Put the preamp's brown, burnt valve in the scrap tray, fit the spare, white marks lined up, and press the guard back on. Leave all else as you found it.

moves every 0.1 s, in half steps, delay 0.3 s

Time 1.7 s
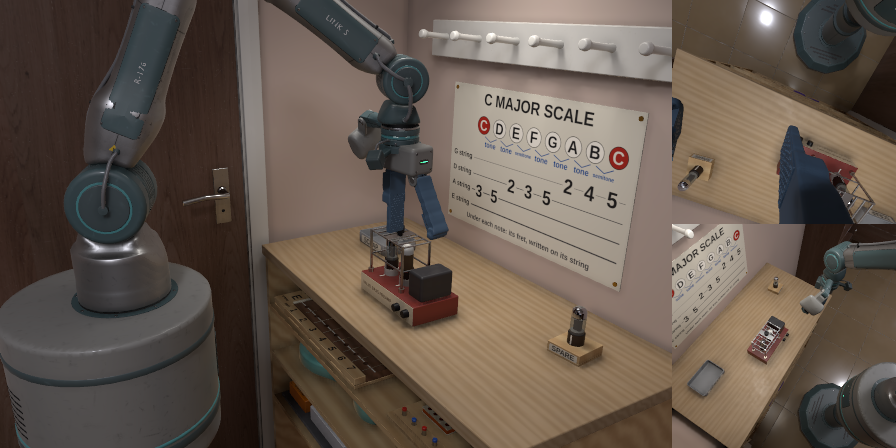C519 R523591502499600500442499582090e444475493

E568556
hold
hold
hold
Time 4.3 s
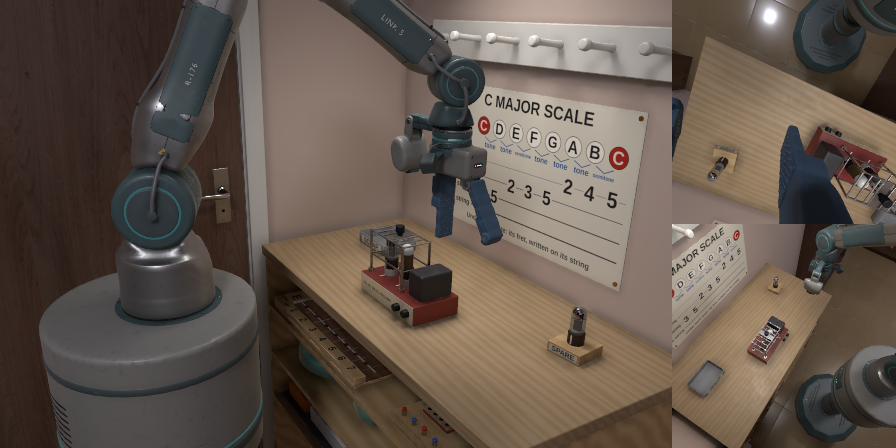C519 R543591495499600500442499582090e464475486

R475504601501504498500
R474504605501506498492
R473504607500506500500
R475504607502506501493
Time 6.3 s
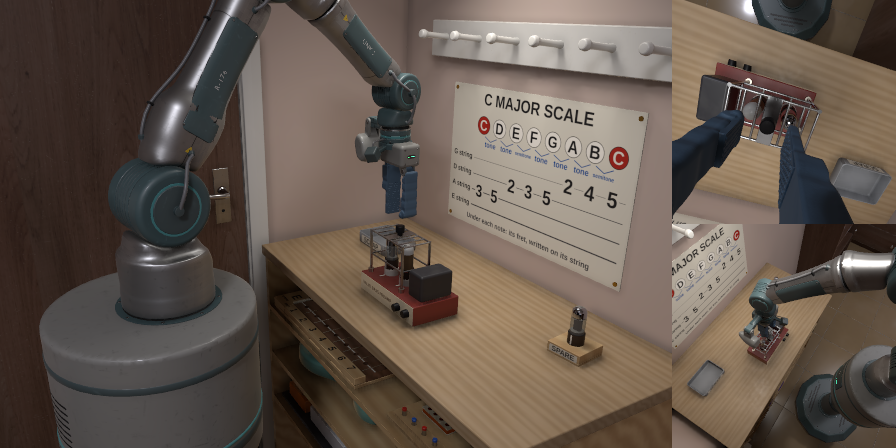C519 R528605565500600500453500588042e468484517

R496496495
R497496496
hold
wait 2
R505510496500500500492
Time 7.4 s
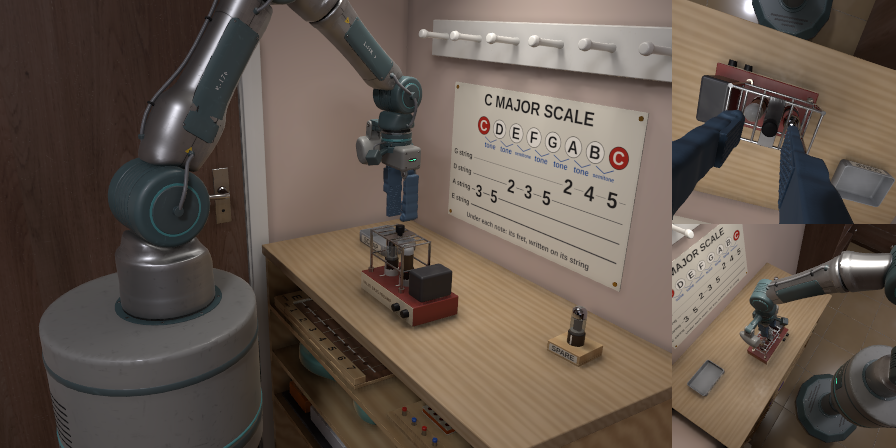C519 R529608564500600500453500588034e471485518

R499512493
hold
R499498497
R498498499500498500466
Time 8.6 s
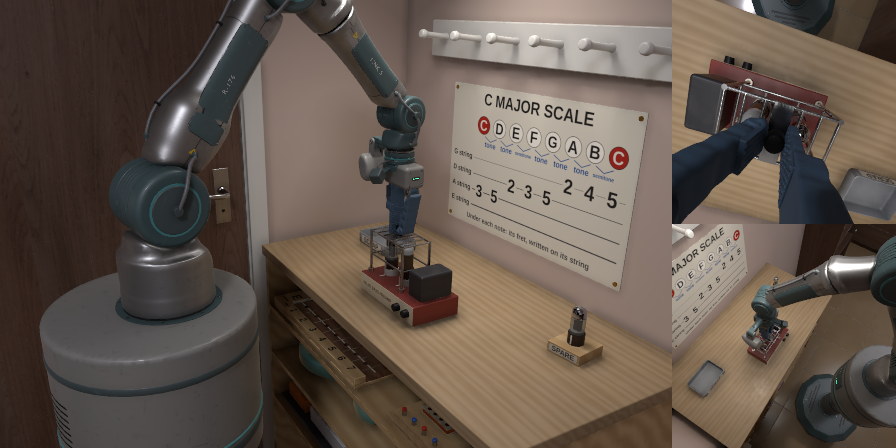C519 R530615563499600500452499588018e474488519

R498470499
R497458501
R496466498
R500480500
R501490498
hold
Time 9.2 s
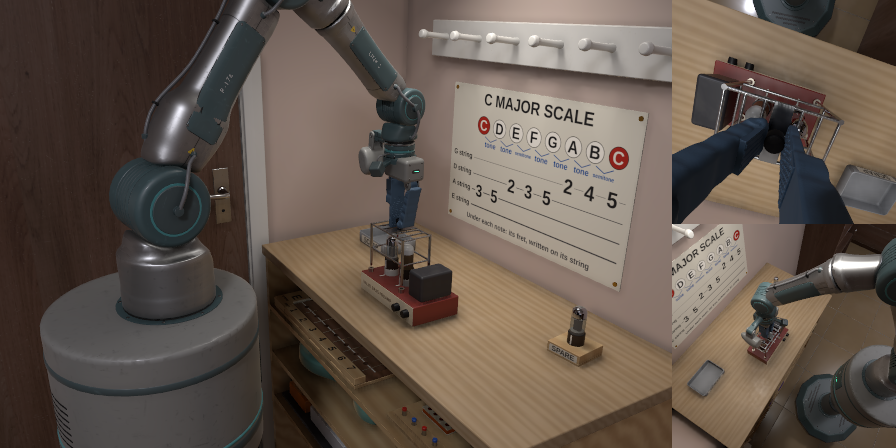C519 R530611563500600500452500588018e472486518

hold
R498476499
R498450499
R500418500
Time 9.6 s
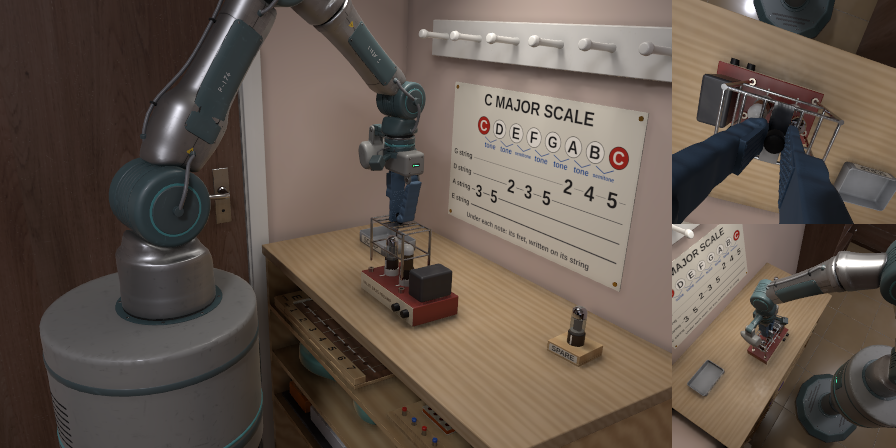C519 R530609563500600500452500588018e471485517

R508404502
R540416515
R573446528
R598476541500500500500
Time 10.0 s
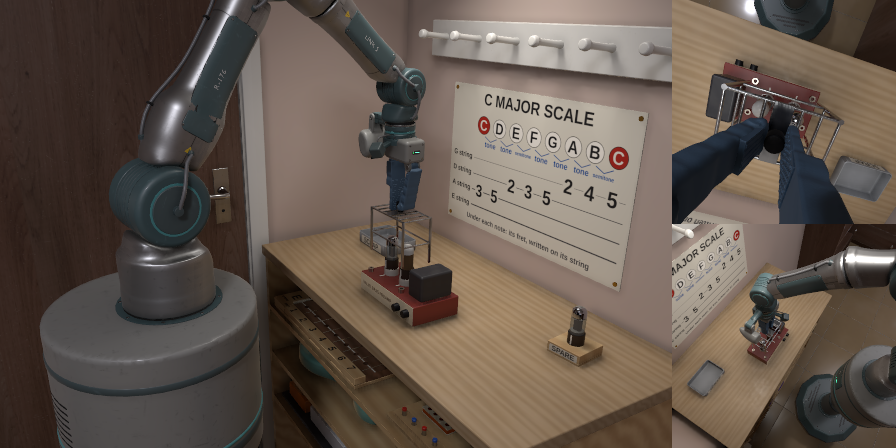C519 R530599564500600500452500588018e467482514

R604496542
R599516540
R586538535
R557572524
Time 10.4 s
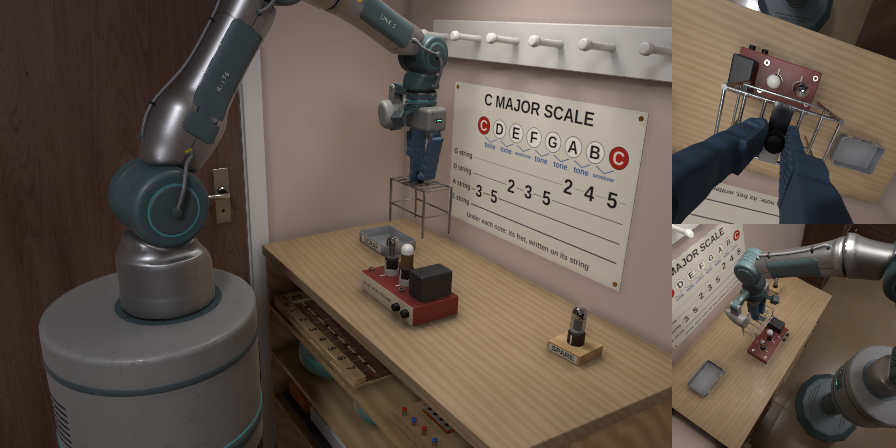C519 R544587569499600500452500588018e473486517

R528598511
R508612502
R498610499
R496598498
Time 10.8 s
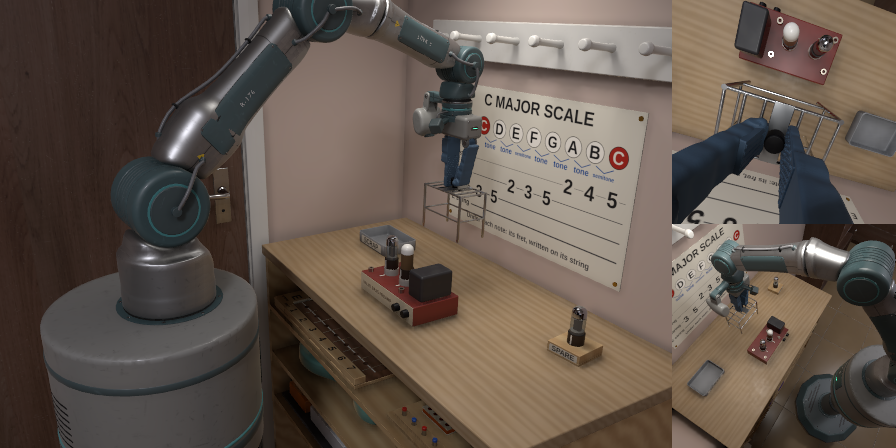C519 R562595577499600500452500588018e488501525

R496580498
R496552498
R496530498
R496512498
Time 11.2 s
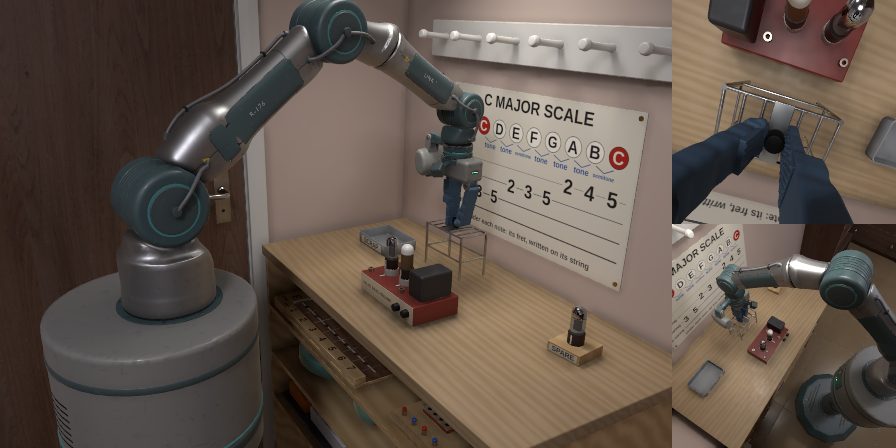C519 R563618577500600500452500588018e494509529

hold
hold
R498496499501500498512
hold
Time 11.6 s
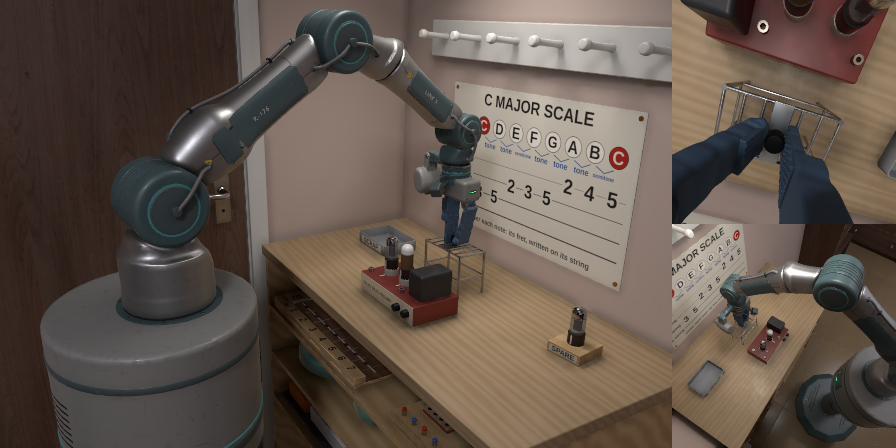C519 R563627577500600500452500588018e496513530

hold
R499498497
hold
hold
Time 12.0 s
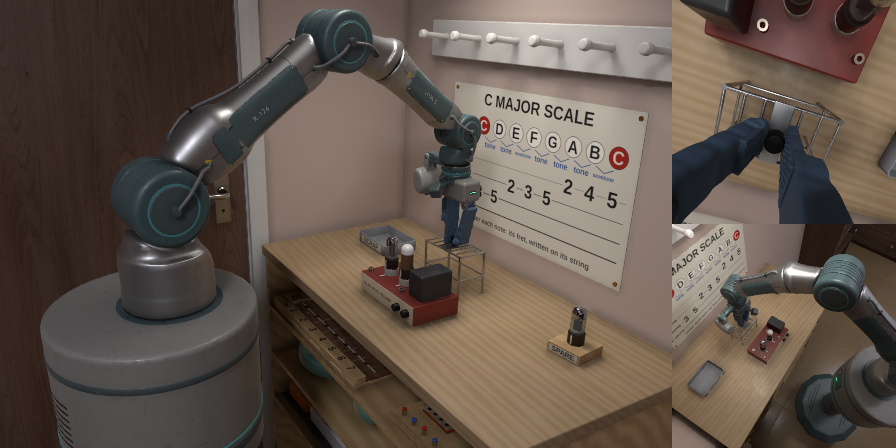C519 R563627577501600500452500588021e495512530

hold
R496496503
R495490504
R496478503
R496460498
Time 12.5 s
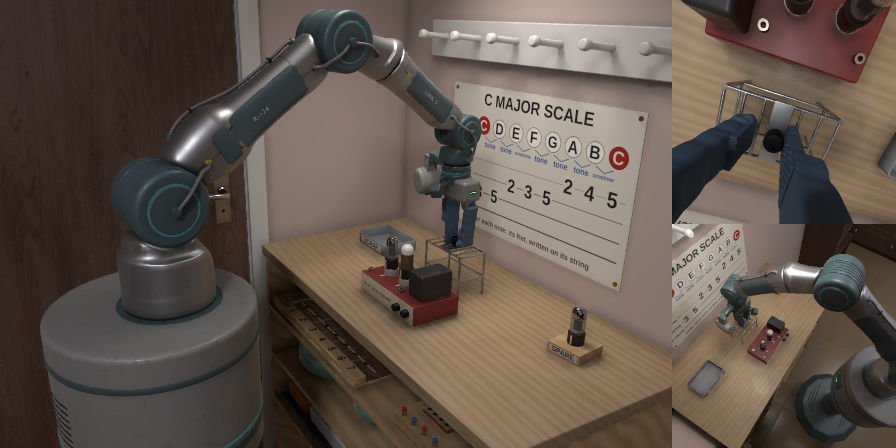C519 R563627577501600500452500588030e495512530

R490438493
R480424487500500500504
R454440471
R429470455499500502507
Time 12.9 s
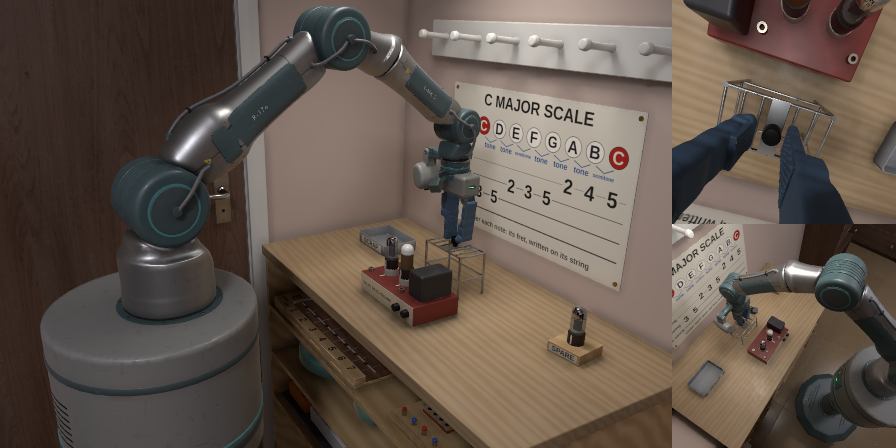C519 R562622578501600500452500588030e493508529

R417488447
R416496446499500502503
R419500447
R425504450
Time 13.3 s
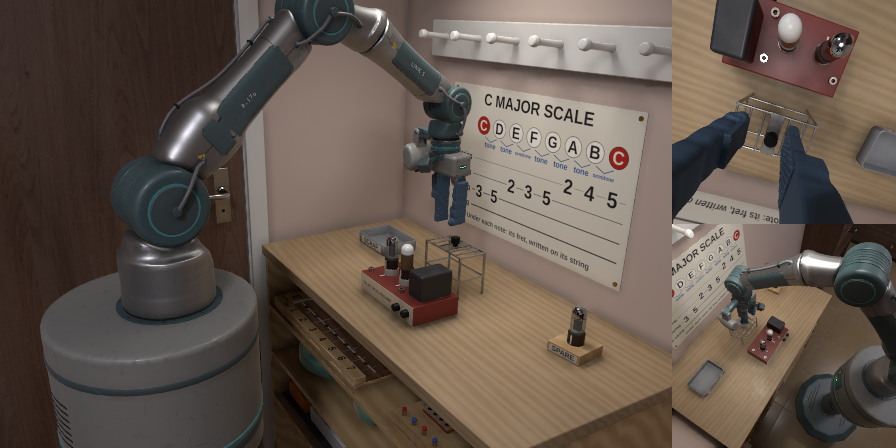C519 R554612572501600500452500588037e486499524

R445508463
R465512477
R485508490
R493502496
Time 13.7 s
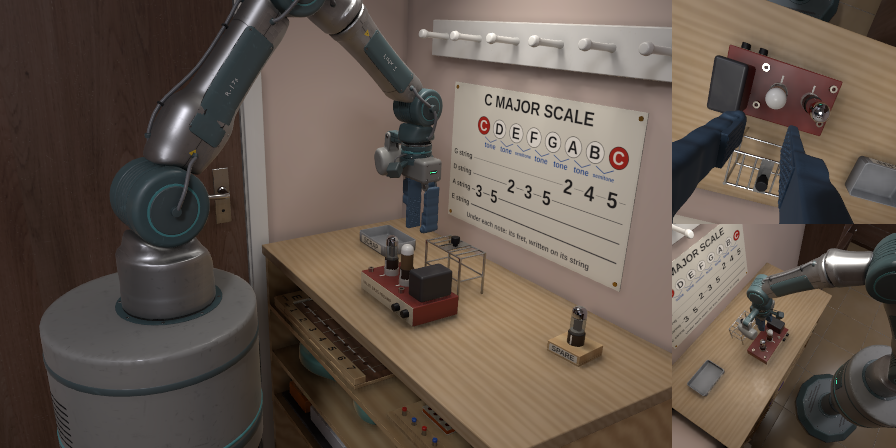C519 R535612560501600500452500588040e475487517

hold
hold
R498512499
R499528497500500500497
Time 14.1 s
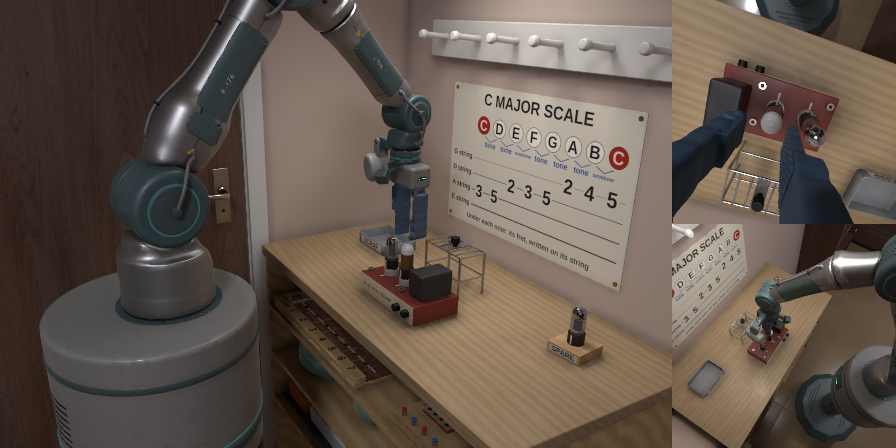C519 R532614558500600500452500588040e474487516

R501540498
R501540498
R500536496
R499526493
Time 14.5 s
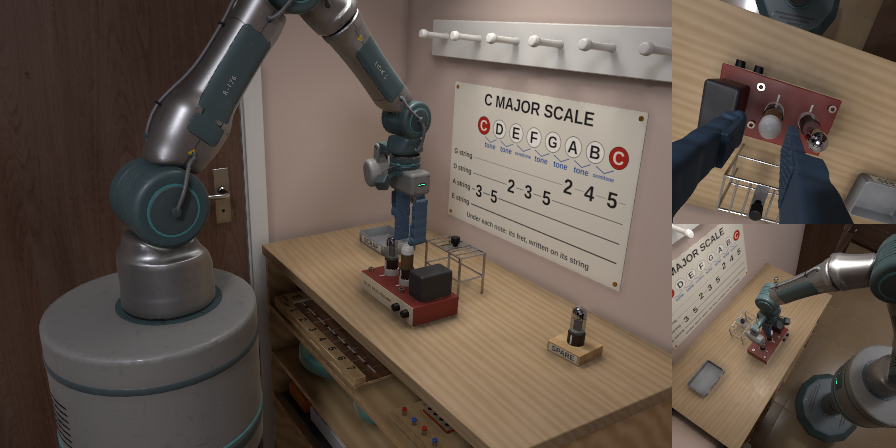C519 R533619558500600500452500588040e477489518

R499514493
hold
hold
R498498499500500500463
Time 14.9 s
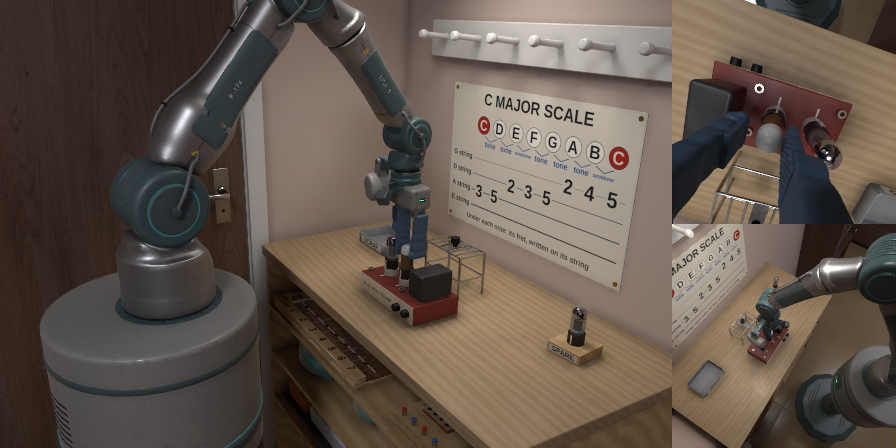C519 R533626557500600500452500588037e480492520

hold
hold
hold
hold
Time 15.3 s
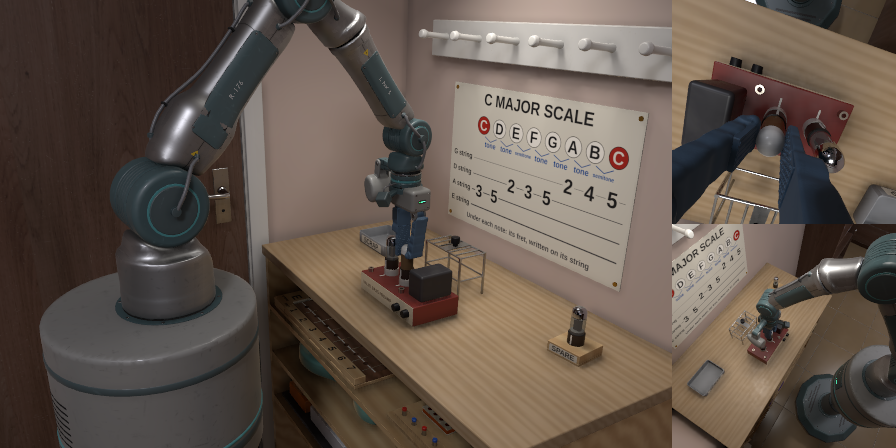C519 R533626557500600500452500588026e480492520

hold
R498484499
R498472499
R498460499
R498462499
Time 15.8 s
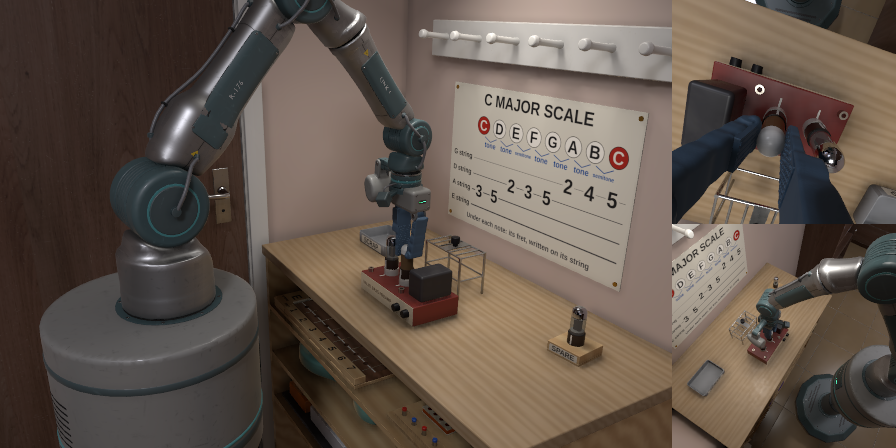C519 R533626557500600500452500588025e480491520

R498480499
hold
hold
hold
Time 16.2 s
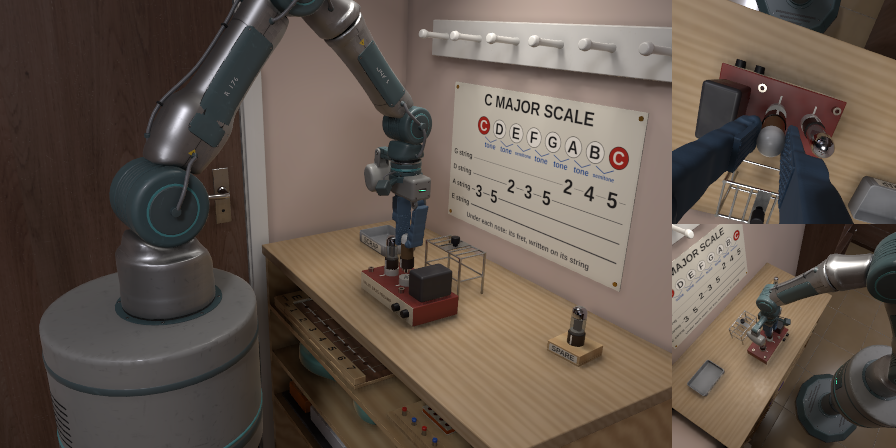C519 R533619557500600500452500588025e477489518

R499476497
R498450499
R498420504501498498500
R497408514502492496500
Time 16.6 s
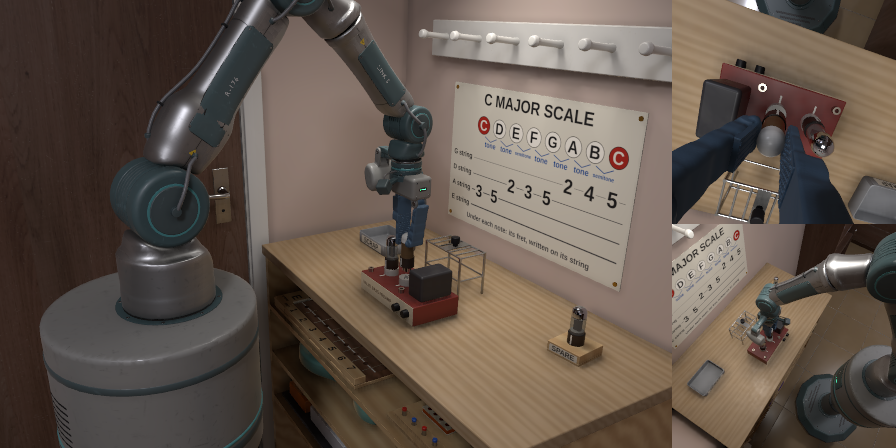C519 R533619557500600500452500588025e477489518

R494424545504472493500
R491454573506454490500
R490478592509446489500
R488492594512444489500
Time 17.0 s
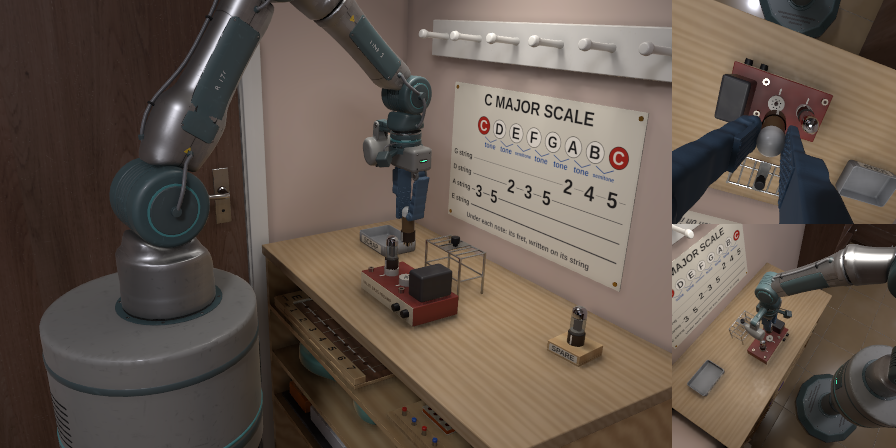C519 R533602561503600502444500583025e468483514

R487498592514444491500
R488498593515444493500
R489496593517444493500
R488496594517444494500
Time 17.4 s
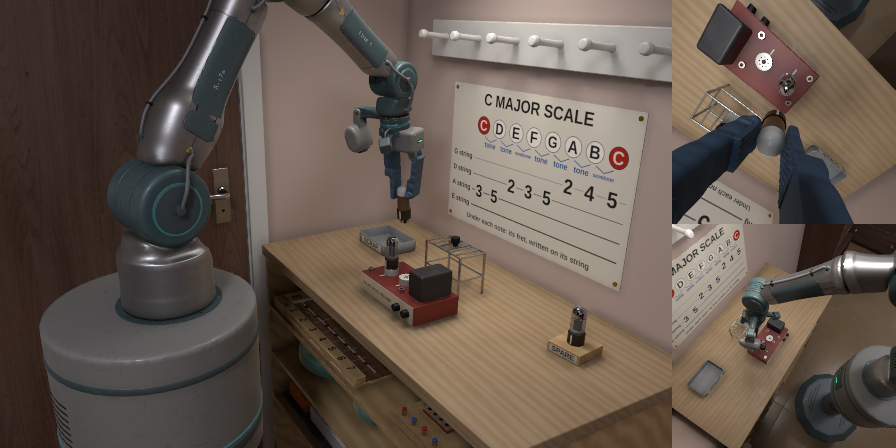C519 R531599581508599511416501554025e467484519

R486498591517444495500
R484498592516442498500
R485500592518442501500
R485504595518444503500
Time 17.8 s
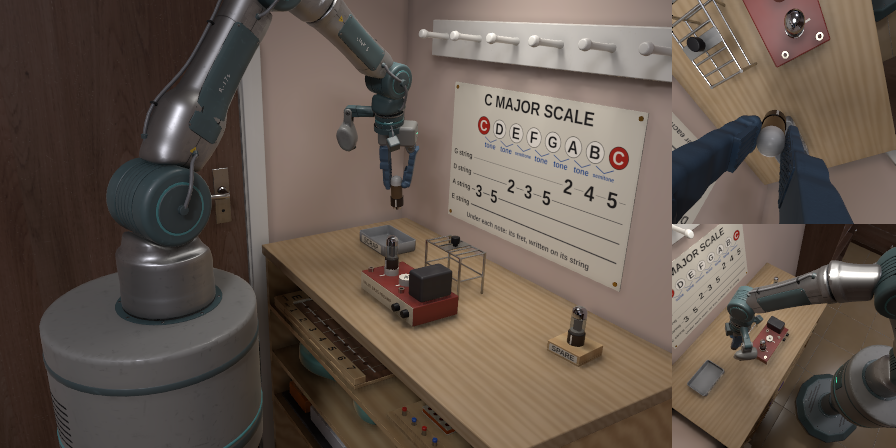C519 R528599601504597524401500516025e469488526

R485518595518446503500
R483536597516450502500
R485558589512460503500
R487574576509472503500
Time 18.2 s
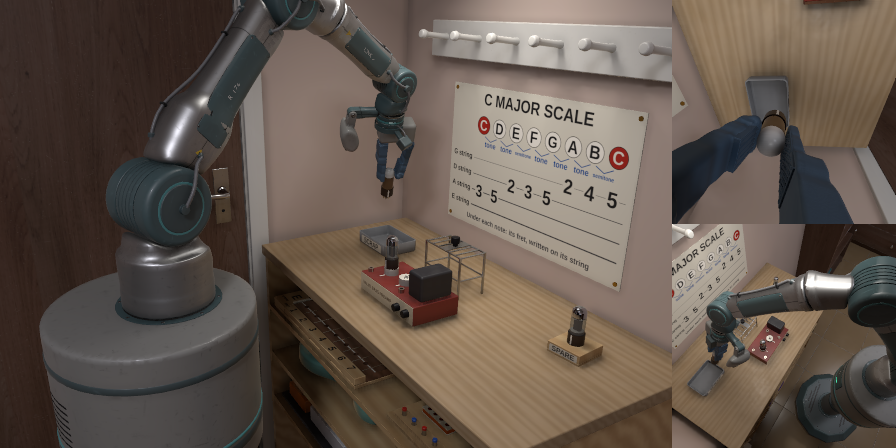C519 R526600619493594534402500479025e473495533

R489588559507486503500
R491590545504496502500
R495572531
R497550519
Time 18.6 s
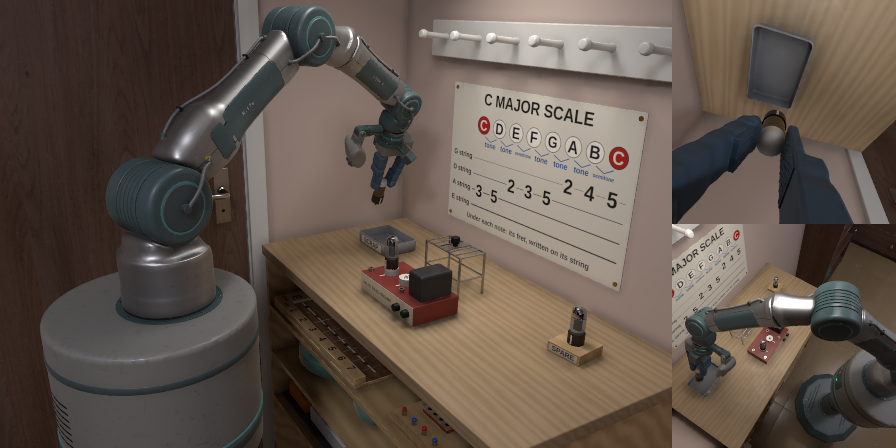C519 R523616639480591537412500453025e481515549

R499522506
hold
R500496496
hold
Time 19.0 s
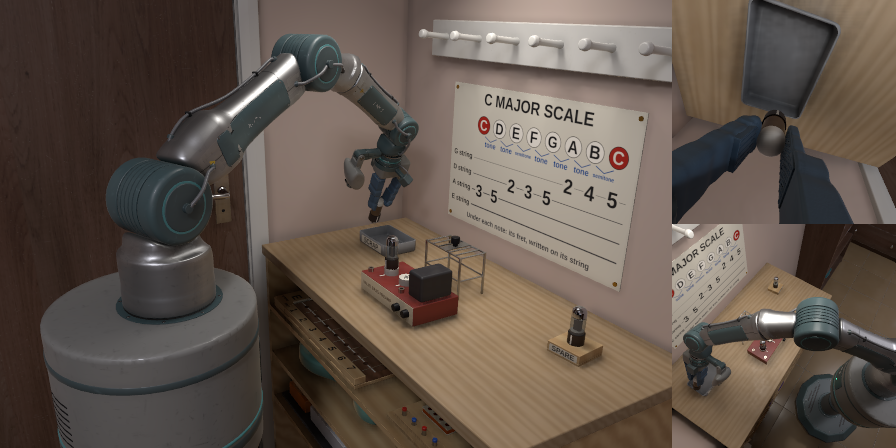C519 R522628644480591537412500453025e483524554

hold
hold
hold
R502496496
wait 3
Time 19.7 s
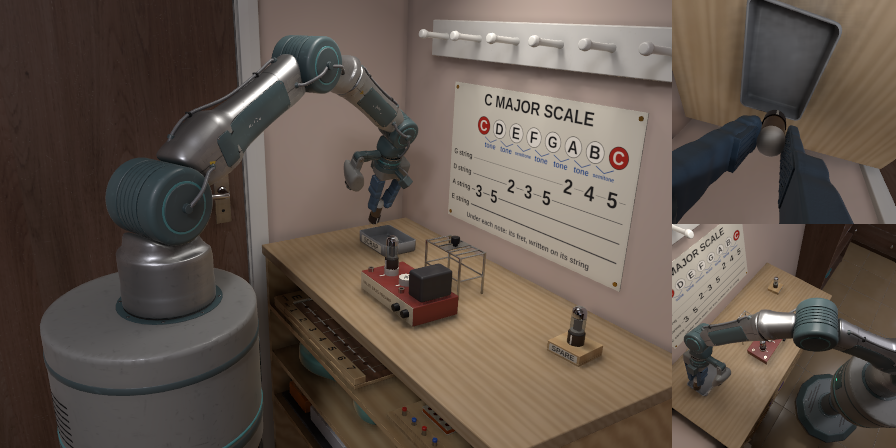C519 R522628644480591537411500454025e483524554

R500514496
R504534493500500500507
R506548492
R510546489501498498508
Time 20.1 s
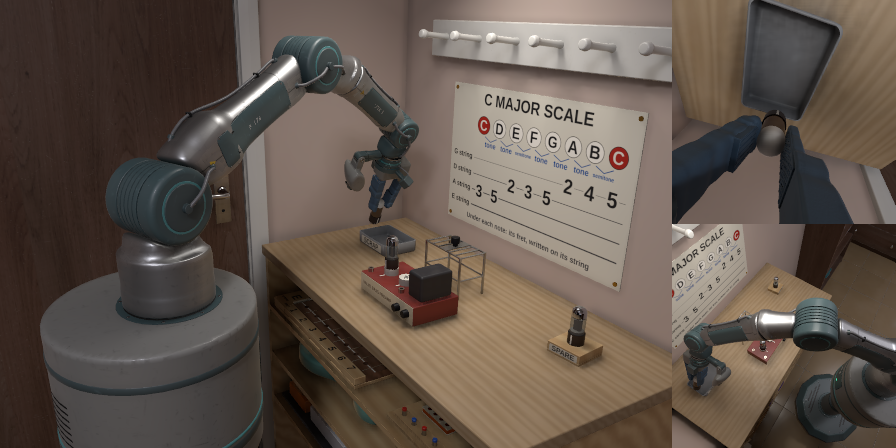C519 R523628644480591537411500454025e483524554

R513538480
R515528472
R513522466
R513524466
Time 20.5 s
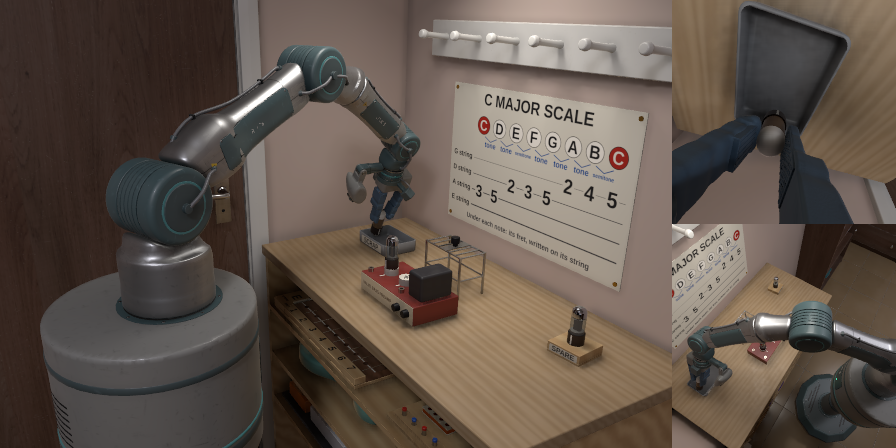C519 R524637643480591537412500453026e485529555

R513528466
R513528471
R511528476
R509526480
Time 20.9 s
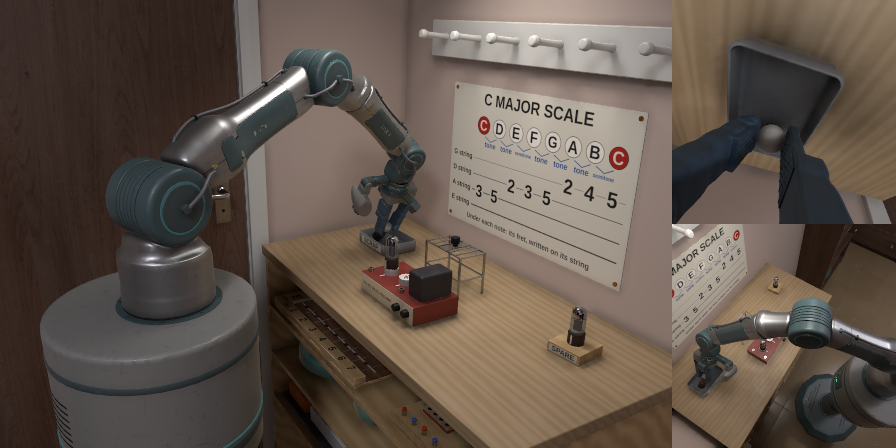C519 R527643637481591538412501453026e488530553

R505514487
R501502494
R499496497
hold
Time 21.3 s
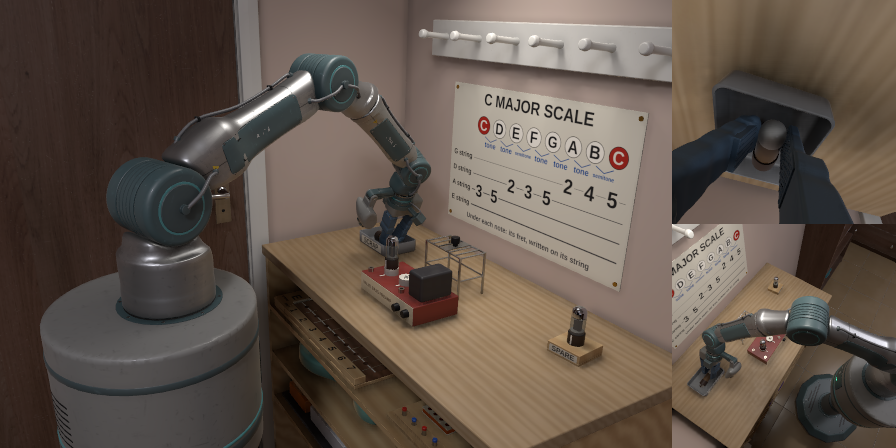C519 R530649633480591537412500453026e491533552

R499496497500500500511
hold
hold
hold
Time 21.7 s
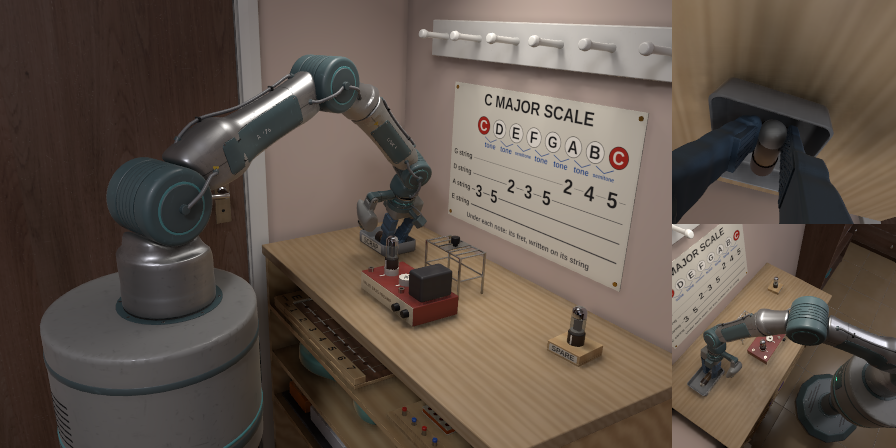C519 R530650632481591537412500453025e491533552

hold
hold
hold
R497496496
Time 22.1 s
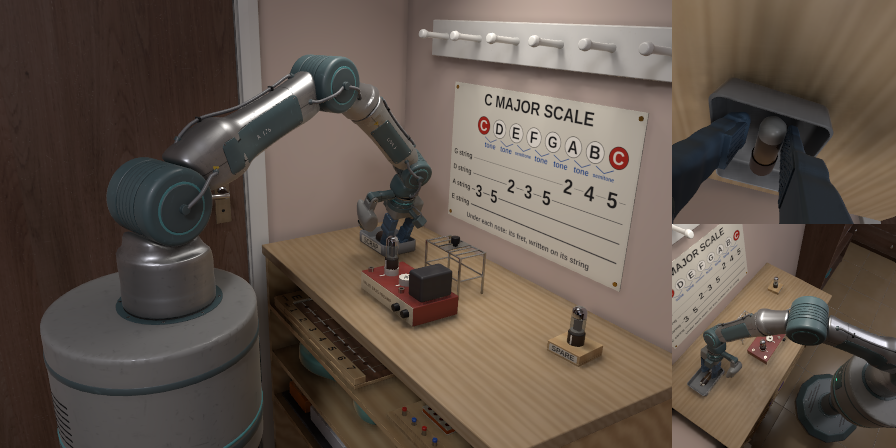C519 R530650632480591537412500453036e491533552

R496490495
R496472495
R498452495
R505426487
R512408477
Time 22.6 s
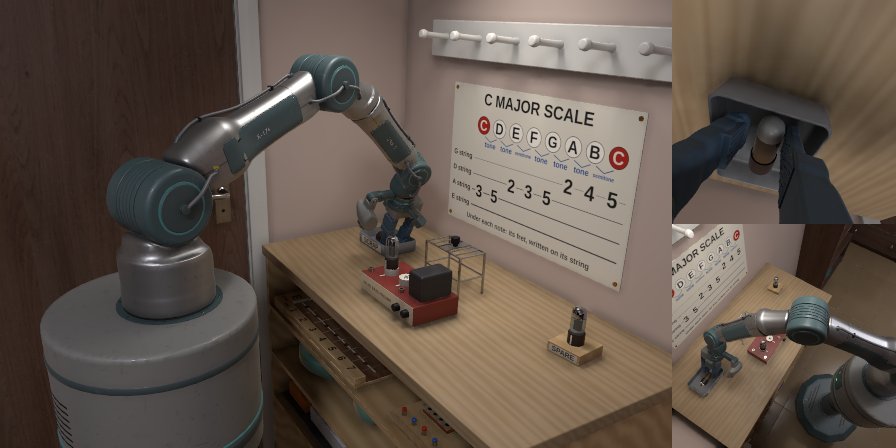C519 R530649632481591537412500453036e491533552

R524402456
R533412438
R544420426499504502500
R547430421497508501500
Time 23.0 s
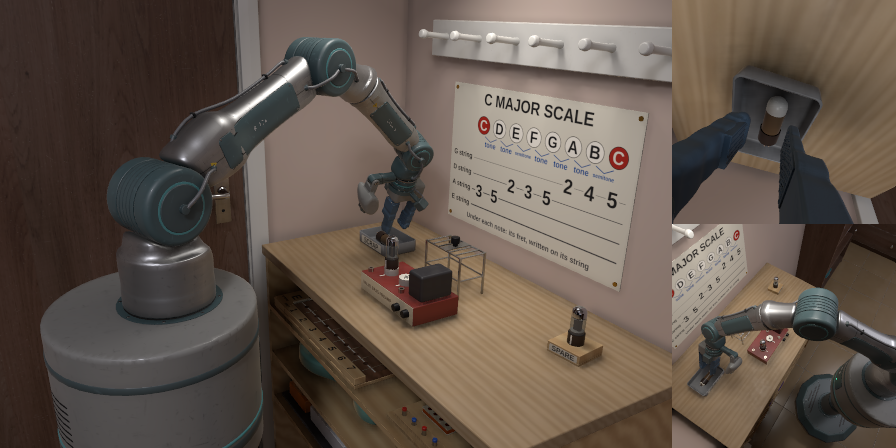C519 R531633629481591537412501453036e488520546

R553446415496514498500
R556464409493522496500
R559482406490530498500
R560492405490536498500
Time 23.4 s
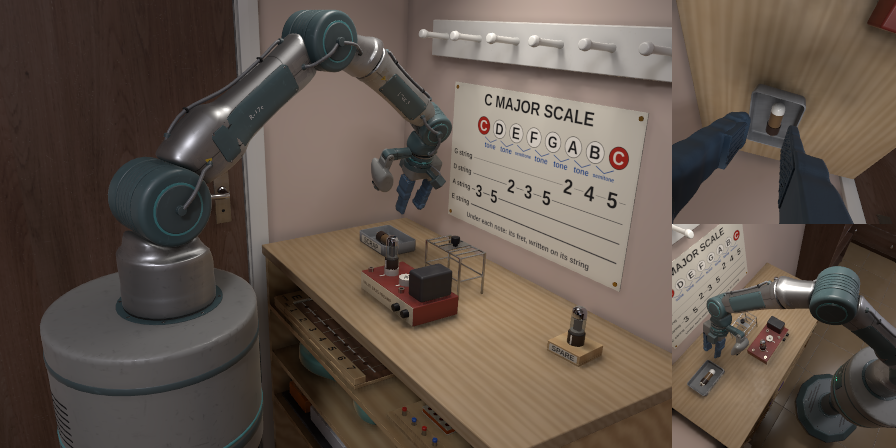C519 R539619616482591537410500456036e489511537

R559498406489536496500
R557498407488536497503
R556500407488536498503
R557498406488536499500
